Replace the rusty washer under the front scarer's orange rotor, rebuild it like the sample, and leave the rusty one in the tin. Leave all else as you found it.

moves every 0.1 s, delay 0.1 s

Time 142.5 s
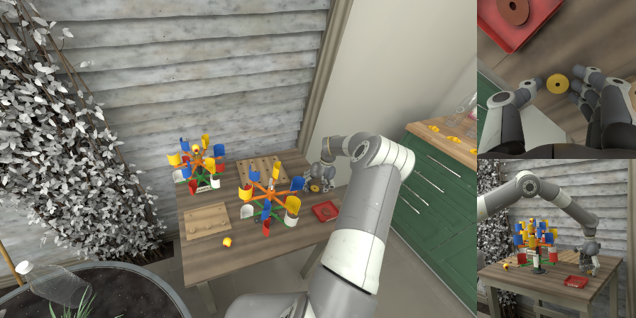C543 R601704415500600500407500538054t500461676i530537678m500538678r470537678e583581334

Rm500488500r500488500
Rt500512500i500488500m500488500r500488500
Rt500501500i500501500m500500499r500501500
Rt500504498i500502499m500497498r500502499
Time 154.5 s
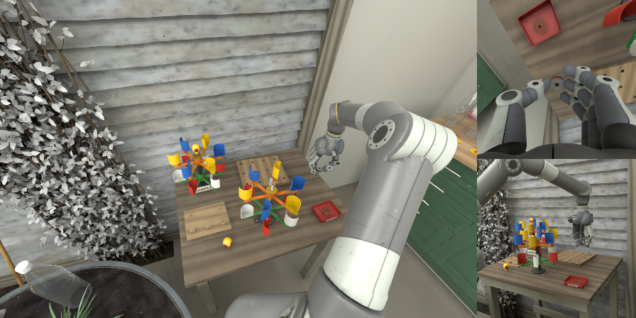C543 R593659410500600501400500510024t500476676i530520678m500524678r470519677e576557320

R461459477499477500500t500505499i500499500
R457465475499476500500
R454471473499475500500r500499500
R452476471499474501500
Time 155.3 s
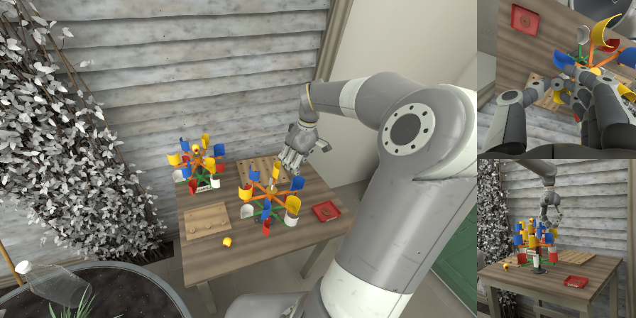C543 R553634386501600501422501437024t500477676i530520678m500524678r470519677e558534294

R455503473499472501500t500501499i500501500
R465508479499474501500t500503499
R475512486499477501500t500504499i500499500m500494499
R487514493500485501500t500506498m500494498r500499499
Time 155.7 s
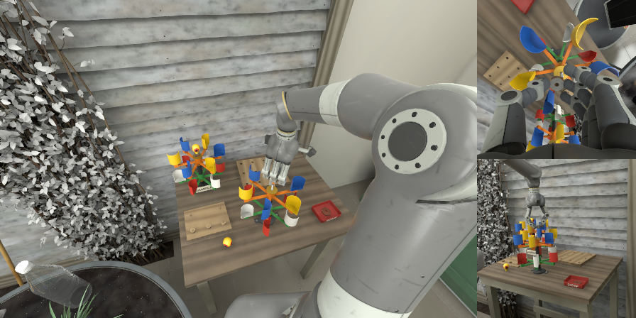C543 R536636376500600500454500411024t500476676i530521678m500523679r470520678e550530286

R495513497500493500500i500498499
R499508499r500499500
R500502500500499501500
Rt500505499m500493498
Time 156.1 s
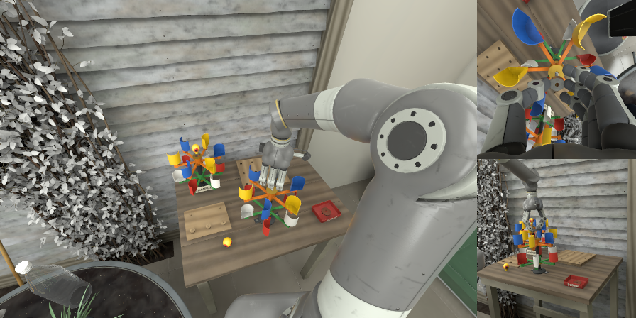C543 R533641374500600500464500407024t500477675i530519677m500524679r470519677e550530286

Rr500499500
R500501500
R501503501
R502505501t500504499i500501500m500494498
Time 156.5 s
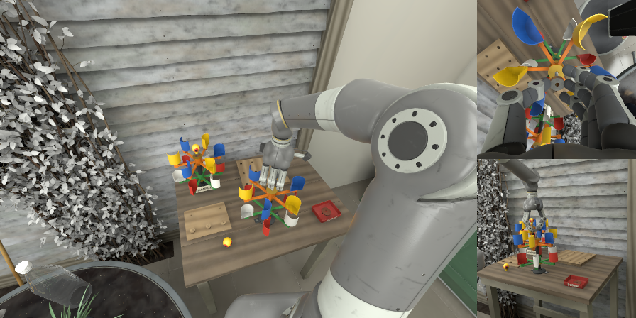C543 R533641374500600500464500407023t500477676i530519677m500524679r470518677e550530286

R501505500t500503499r500501500
R500504500t500502499
R499502500i500501501
R499502500
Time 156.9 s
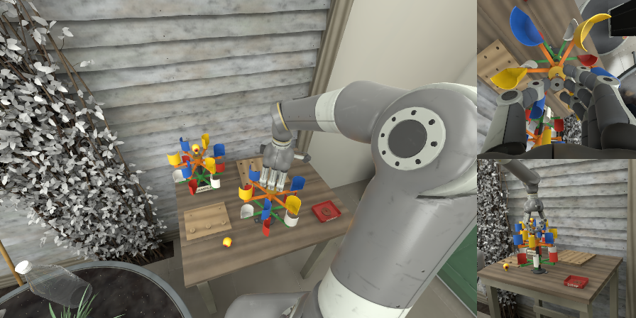C543 R533643375499600500464500407024t500476676i530520677m500524678r470518677e551530287

R500502500t500504499
R501502500t500505498i500499499m500494498r500499500
hold
Rt500505499i500499500
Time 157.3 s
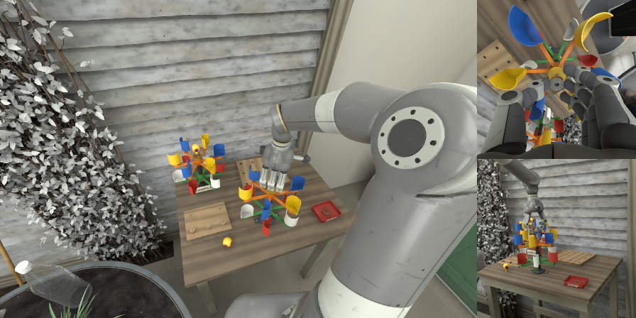C543 R533644374500600500464500407024t500477676i530520677m500524678r470518677e551531288

Rt500505499m500493498
Rt500506499i500499500m500492498
R500501500t500505499m500493498
R500506500t500504499i500500499m500494498r500501500
